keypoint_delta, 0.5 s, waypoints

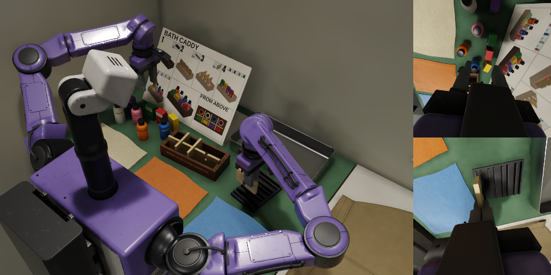R 130 943 773, 0 100 0, 73 0 68, 7. L -207 859 1139, 0 100 0, 64 0 77, 45. Base. Camera 1062, 0 70 71, 100 0 0

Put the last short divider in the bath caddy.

R481482527509499501490499499 L500500500 B500500500
